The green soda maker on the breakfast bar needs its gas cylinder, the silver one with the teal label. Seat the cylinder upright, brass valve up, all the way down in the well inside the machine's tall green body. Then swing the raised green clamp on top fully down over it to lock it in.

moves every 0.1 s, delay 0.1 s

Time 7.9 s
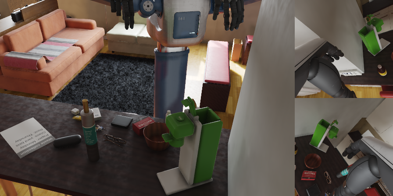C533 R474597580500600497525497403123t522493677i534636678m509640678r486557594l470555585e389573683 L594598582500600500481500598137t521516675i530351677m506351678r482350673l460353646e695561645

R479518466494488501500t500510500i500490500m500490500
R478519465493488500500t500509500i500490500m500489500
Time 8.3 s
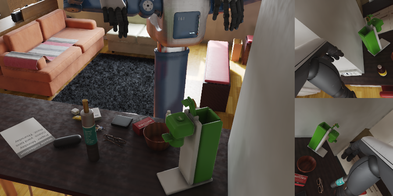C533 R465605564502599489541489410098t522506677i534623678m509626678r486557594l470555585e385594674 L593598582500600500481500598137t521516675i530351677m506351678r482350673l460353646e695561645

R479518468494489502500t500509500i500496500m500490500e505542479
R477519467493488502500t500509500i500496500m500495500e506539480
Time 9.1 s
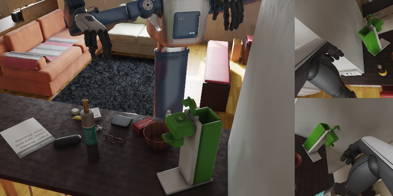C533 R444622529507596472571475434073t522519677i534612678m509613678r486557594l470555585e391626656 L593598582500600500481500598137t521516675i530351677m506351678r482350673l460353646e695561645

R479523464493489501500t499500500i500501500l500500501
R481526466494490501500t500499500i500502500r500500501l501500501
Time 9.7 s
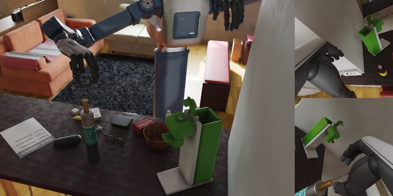C533 R432642506513592464583470454070t521521676i534612678m509612678r486557594l470555585e403640638 L594598582500600500481500598137t521516675i530351677m506351678r482350673l460353646e695561645

R495520493499500501500
R497510497
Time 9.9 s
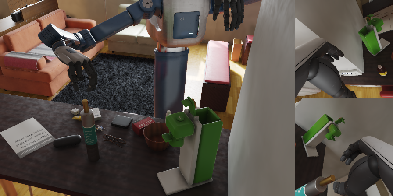C533 R430648503514592463584469455070t521521676i534612678m509612678r486557594l470555585e405643636 L593598582500600500481500598137t521516675i530351677m506351678r482350673l460353646e695561645

R500503501
hold
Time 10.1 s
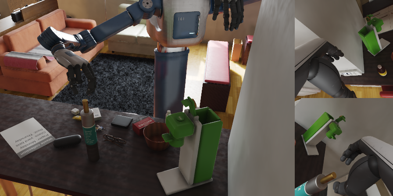C533 R429650502513592463584469455070t521521676i534612678m509612678r486557594l470555585e406644636 L593598582500600500481500598137t521516675i530351677m506351678r482350673l460353646e695561645

hold
hold
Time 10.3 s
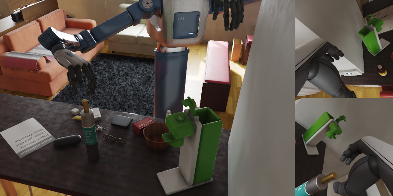C533 R429650502513592463584470455070t521521676i534612678m509612678r486557594l470555585e406644636 L593598582500600500481500598137t521516675i530351677m506351678r482350673l460353646e695561645

hold
hold
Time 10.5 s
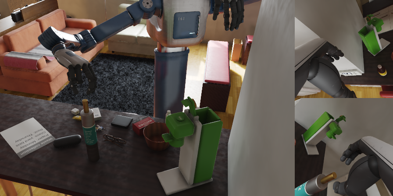C533 R429650502513592463584470454070t521521676i534612678m509612678r486557594l470555585e406644636 L594598582500600500481500598137t521516675i530351677m506351678r482350673l460353646e695561645

R501497503
hold
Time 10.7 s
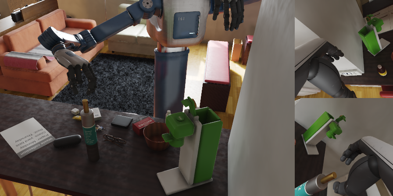C533 R429650502513592463584470454070t521521676i534612678m509612678r486557594l470555585e406644636 L593598582500600500481500598137t521516675i530351677m506351678r482350673l460353646e695561645

R502497503
hold
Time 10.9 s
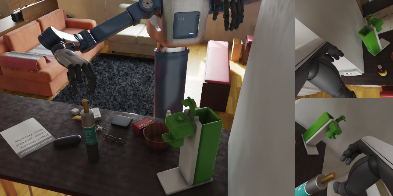C533 R429650502513592463584470454070t521521676i534612678m509612678r486557594l470555585e406644636 L593598582500600500481500598137t521516675i530351677m506351678r482350673l460353646e695561645

R502498503
hold
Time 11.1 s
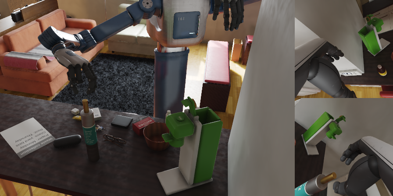C533 R429650502513592463584470454070t521521676i534612678m509612678r486557594l470555585e406644636 L593598582500600500481500598137t521516675i530351677m506351678r482350673l460353646e695561645

R502500500t500503500i500497500m500496500
R502503497t500507500i500493500m500493500
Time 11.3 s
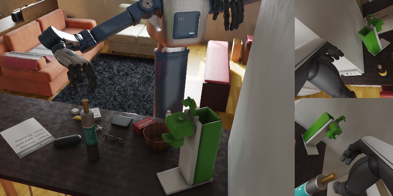C533 R429650502513592463584470454070t521521676i534612678m509612678r486557594l470555585e406644636 L593598582500600500481500598137t521516675i530351677m506351678r482350673l460353646e695561645

R503509495t500510500i500490500m500490500
R503516495t500511500i500490500m500490500
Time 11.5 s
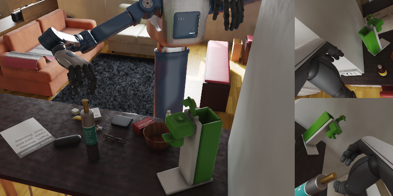C533 R430651501513592463584470454060t522526677i534607678m509607678r486557594l470555585e406644635 L593598582500600500481500598137t521516675i530351677m506351678r482350673l460353646e695561645

R503521497500500501500t500508500i500496500m500495500
R502522501t500502500i500496500m500496500
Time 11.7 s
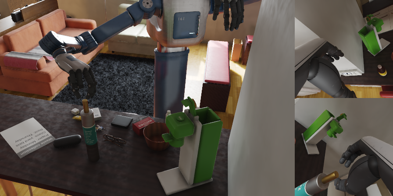C533 R430656499513592463584470454047t522533677i534600678m509600678r486557594l470555585e408646634 L593598582500600500481500598137t521516675i530351677m506351678r482350673l460353646e695561645

R501519503t500498500i500500501m500499500
R501514503t500506499i500496500m500495499r500501498l500500498
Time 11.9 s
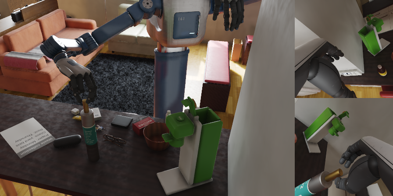C533 R430661499512592463584471454044t522534677i534599678m508599678r486557594l470555585e408648635 L593598582500600500481500598137t521516675i530351677m506351678r482350673l460353646e695561645

R501508503t500501500i500499500m500499500r500500499l501500500
Rt500503500i500497500m500499500l501500500
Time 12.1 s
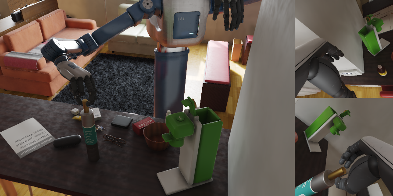C533 R430664499512592463584470454040t522536676i534598678m508596677r486557593l470555584e408649636 L593598582500600500481500598137t521516675i530351677m506351678r482350673l460353646e695561645

R501499502t500499501i500499500m500501501r500500501l500500501
hold
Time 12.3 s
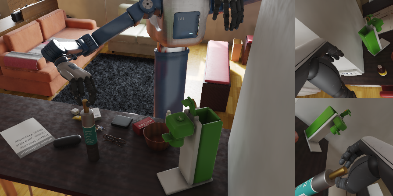C533 R430664499512592463584470454039t522536676i534597678m508596678r486557593l470555584e408650636 L593598582500600500481500598137t521516675i530351677m506351678r482350673l460353646e695561645

Ri500501500
Rt500504500i500496500m500496500
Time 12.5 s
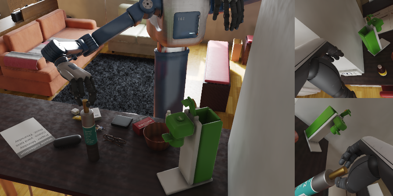C533 R430664499512592463584470454040t522536677i533596678m509597678r486557594l470555585e408650636 L593598582500600500481500598137t521516675i530351677m506351678r482350673l460353646e695561645

R501498501t500507500i500494500m500494500
R501498500i500494500m500494500
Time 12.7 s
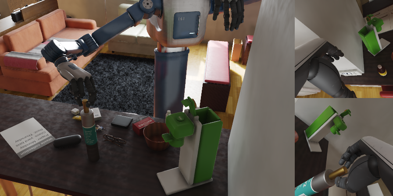C533 R430664499512592463584470454035t522538677i534594678m508595678r486557594l469555585e408650636 L593598582500600500481500598137t521516675i530351677m506351678r482350673l460353646e695561645

Rt500506500i500494500m500494500
R502498502t500500499i500494500m500494500
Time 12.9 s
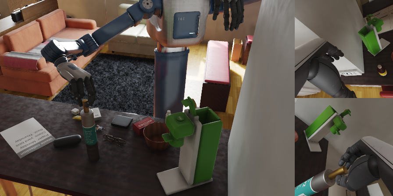C533 R430664499512592463584470454028t522542677i534591678m508591678r486557594l469555585e409650635 L593598582500600500481500598137t521516675i530351677m506351678r482350673l460353646e695561645

Ri500494500m500494500
Ri500494500m500494500
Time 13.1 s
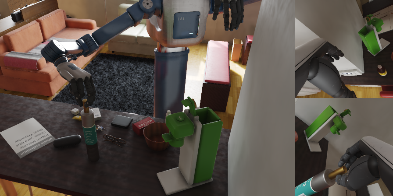C533 R430664499512592463584470454023t522542677i534586678m508587679r486557594l469555585e409650635 L593598582500600500481500598137t521516675i530351677m506351678r482350673l460353646e695561645

Ri500494500m500494499
Ri500494499m500494499
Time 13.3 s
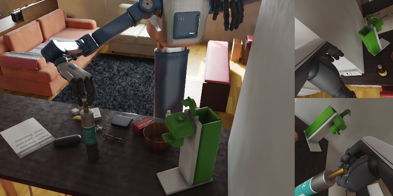C533 R430664499512592463584470454021t522540676i534583678m508583679r486557594l469555585e409650635 L593598582500600500481500598137t521516675i530351677m506351678r482350673l460353646e695561645

Rt500501500i500493499m500494499
Ri500499499
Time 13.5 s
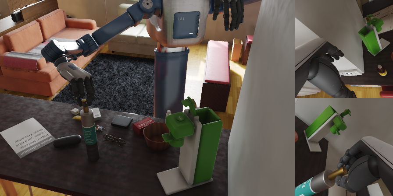C533 R430664499512592463584470454019t522539677i534580678m508579678r486557594l469555585e409650635 L593598582500600500481500598137t521516675i530351677m506351678r482350673l460353646e695561645

Rm500496500
Rt500506499i499497499m500500499
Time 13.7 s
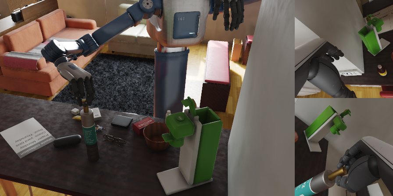C533 R430664499512592463584470454018t522539677i534580678m508576678r486557594l469555585e409650635 L593598582500600500481500598137t521516675i530351677m506351678r482350673l460353646e695561645

Rt501516497i498491498m500496498r500500497l501501497
Rt502523494i497487496m500493496r500500496l501501496
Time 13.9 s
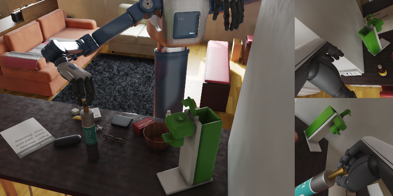C533 R430664499512592463584470454017t522540677i534580678m509576677r486557594l470555585e409650635 L593598582500600500481500598137t521516675i530351677m506351678r482350673l460353646e695561645

Rt502523493i497486495m500491495r500500496
Rt502524493i497485495m499490495r500500496l501501496
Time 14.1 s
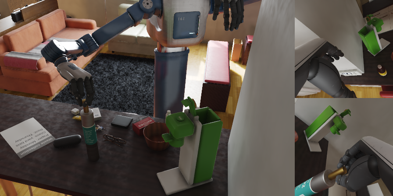C533 R430664499512592463584470454014t521542677i534580679m509576677r486557591l470556581e409650635 L593598582500600500481500598137t521516675i530351677m506351678r482350673l460353646e695561645

Rr500500496
Rr500501496l501501497
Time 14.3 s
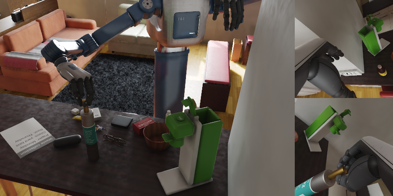C533 R430664499512592463584471454014t521542676i534579679m509575677r486557588l470557579e409650635 L593598582500600500481500598137t521516675i530351677m506351678r482350673l460353646e695561645

Rr500501496l500501497
hold
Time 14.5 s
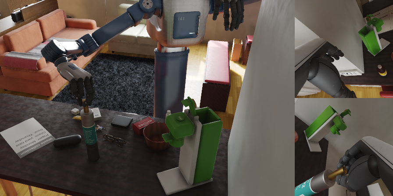C533 R430664499512592463584471454014t521542677i534579679m508575677r486558586l470558577e409650635 L593598582500600500481500598137t521516675i530351677m506351678r482350673l460353646e695561645

R501498502m500492496r499501496l500501497
R501496502
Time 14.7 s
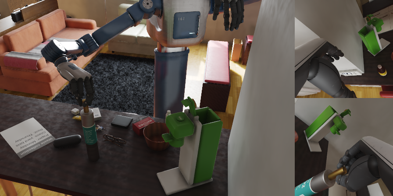C533 R430664499512592463584471454014t521542677i534579679m508575677r486558584l470558576e409650635 L593598582500600500481500598137t521516675i530351677m506351678r482350673l460353646e695561645

R501492502r500501497l500501497e502495494
R501485502500500501500t503526492i496485494m499491495r500502498
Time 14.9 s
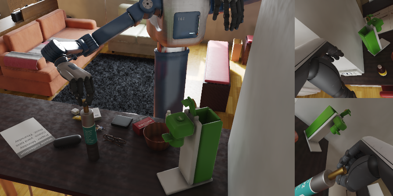C533 R430664499512592463584471454014t521542677i534579679m509575677r486558582l469559574e409650635 L593598582500600500481500598137t521516675i530351677m506351678r482350673l460353646e695561645

R501476502500500501500t503529491i496483494m499489495
R503466503501500501500t503533489i496482493m499488494r499502499
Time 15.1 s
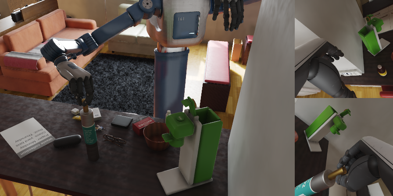C533 R430662498512593464584472454014t522542677i534579679m509574677r486560580l469559573e408648635 L593598582500600500481500598137t521516675i530351677m506351678r482350673l460353646e695561645

R503456505501500502500t503534488i496481492
R503449505
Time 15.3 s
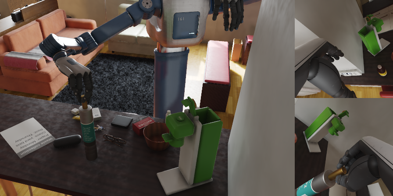C533 R430656498511593465584473454013t521541677i535578679m509573677r486560580l469559572e408645633 L593598582500600500481500598137t521516675i530351677m506351678r482350673l460353646e695561645

R502446505501500501500t504535488r500501499
R502444504502500501500
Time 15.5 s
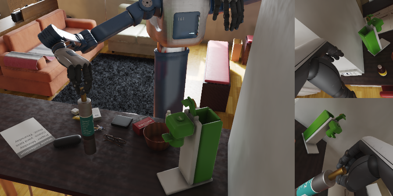C533 R430645498510593465585474454013t521541677i536577678m509573677r485561580l469559572e409641631 L593598582500600500481500598137t521516675i530351677m506351678r482350673l460353646e695561645

R502441502501500502500
R504441502
